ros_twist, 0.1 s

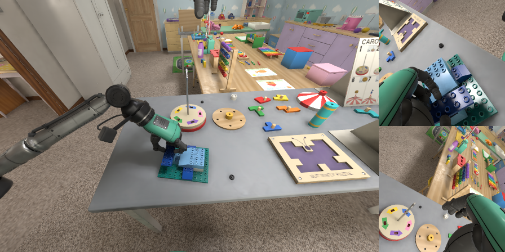R 544 15 394, 0 0 -100, 100 0 0, 96, tips 15 -12 123, 21 106 124, 4 106 125, -13 107 122, -28 104 102. L 450 98 51, 0 2 -100, 5 100 2, 16, tips 18 -25 107, 18 -67 108, 6 -45 63, -10 -43 56, -22 -41 51. Base. Head 5 28. Camera 214 8 405, 71 8 -70, 8 -100 -2

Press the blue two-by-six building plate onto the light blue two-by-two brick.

right_twist: {linear: {x: 0.000, y: 0.000, z: 0.000}, angular: {x: 0.00, y: 0.00, z: 0.00}}
right_gripper: {position: 0.096}
right_thumb: {thumb_x: 0.000, thumb_y: 0.000, thumb_z: 0.000}
right_index: {index_x: 0.000, index_y: 0.000, index_z: 0.000}
right_middle: {middle_x: 0.000, middle_y: 0.000, middle_z: 0.000}
right_ring: {ring_x: 0.000, ring_y: 0.000, ring_z: 0.000}
right_little: {little_x: 0.000, little_y: 0.000, little_z: 0.000}
left_twist: {linear: {x: -0.006, y: 0.004, z: -0.020}, angular: {x: 0.00, y: 0.00, z: 0.00}}
left_gripper: {position: 0.000}
left_thumb: {thumb_x: 0.000, thumb_y: 0.000, thumb_z: 0.000}
left_index: {index_x: 0.000, index_y: 0.000, index_z: 0.000}
left_middle: {middle_x: 0.000, middle_y: 0.000, middle_z: 0.000}
left_ring: {ring_x: 0.000, ring_y: 0.000, ring_z: 0.000}
left_little: {little_x: 0.000, little_y: 0.000, little_z: 0.000}
cmd_vel: {linear: {x: 0.000, y: 0.000}, angular: {z: 0.00}}
head: {pan: 0.00, tilt: 0.00}
